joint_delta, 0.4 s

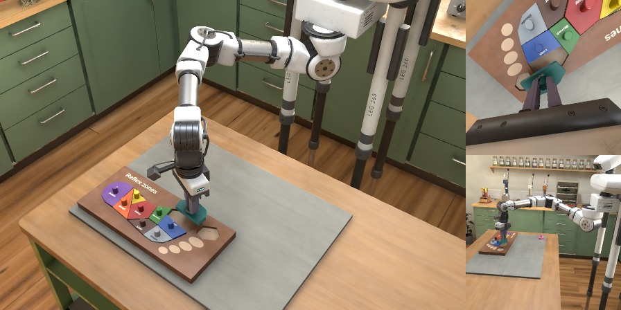R joints 44 104 -95 85 -75 85 63, 816 -14 92, 1 1 -100, -40 -92 -1, 14. Torso joints 605. Base. Camera 1407 553 1000, -59 -44 -67, -60 80 1

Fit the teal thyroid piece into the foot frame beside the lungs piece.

R504480480471485484495486 B500500500
